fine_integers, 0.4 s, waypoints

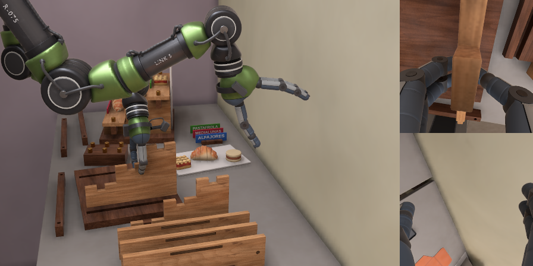R 692 -344 372, 74 -15 -65, 64 -13 76, 126, tips 0 -75 146, 12 74 147, -12 74 147. L 415 -41 140, 0 5 -100, 9 -99 -5, 6, tips 0 11 144, 12 -12 146, -12 -12 146. Base. Camera 308 -1334 753, 19 91 -37, 98 -21 0
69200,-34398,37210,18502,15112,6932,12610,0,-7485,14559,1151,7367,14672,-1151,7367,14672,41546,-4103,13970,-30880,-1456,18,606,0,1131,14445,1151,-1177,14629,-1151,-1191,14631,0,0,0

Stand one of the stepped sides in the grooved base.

69232,-34412,37185,18504,15115,6927,12610,0,-7483,14560,1151,7360,14675,-1152,7360,14675,41515,-4000,13299,-30862,-1435,45,0,0,-837,13437,1151,486,13886,-1152,469,13890,-3,11,0
